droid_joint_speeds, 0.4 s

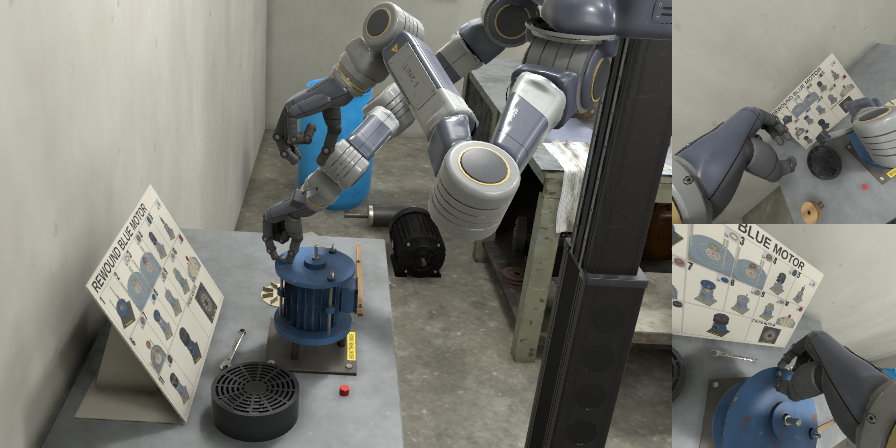R joints 5 45 -82 75 8 -92 101, 490 -4 205, 0 0 -100, 86 -50 0, 6, tips 13 32 125, 18 62 126, 7 45 75, -10 42 67, -22 40 60. L joints 54 74 -70 123 55 -92 48, 443 165 472, 2 1 -100, -98 17 -2, 26, tips 15 -27 124, 24 -67 125, 7 -67 125, -10 -40 66, -21 -39 59. Torso joints 818. Base. Camera 406 1308 898, -1 -90 -43, -100 -2 5

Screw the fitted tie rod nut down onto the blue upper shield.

[0.00, 0.00, 0.00, 0.00, 0.00, 0.00, 0.00, 1.00, 0.003, 0.026, -0.001, 0.002, -0.027, -0.004, 0.000, 0.000, 0.000, 0.000, 0.000, 0.000, 0.000, 0.000, 0.000, 0.00, 0.00, 0.00, 0.00, 0.00, 0.00, 0.00, 0.73, 0.000, 0.000, 0.000, 0.000, 0.000, 0.000, 0.000, 0.000, 0.000, 0.000, 0.000, 0.000, 0.000, 0.000, 0.000, 0.000, 0.000, 0.000, 0.000]
